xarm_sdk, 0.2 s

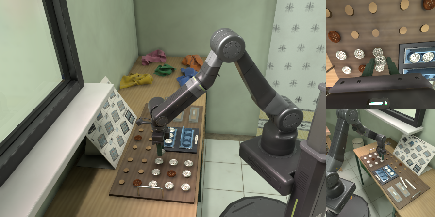R 264 492 81, 0 0 -100, 82 -57 0, 37. Base. Camera -664 884 938, 77 -35 -53, -44 -90 -5
arm.set_servo_cartesian([263.7, 492.3, 81.0, -180.0, -0.2, 55.0])
arm.set_gripper_position(286)
base.move(0.0, 0.0, 0.0)

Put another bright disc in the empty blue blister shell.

arm.set_servo_cartesian([272.4, 437.3, 88.1, -180.0, -0.1, 55.0])
arm.set_gripper_position(277)
base.move(0.0, 0.1, 0.0)
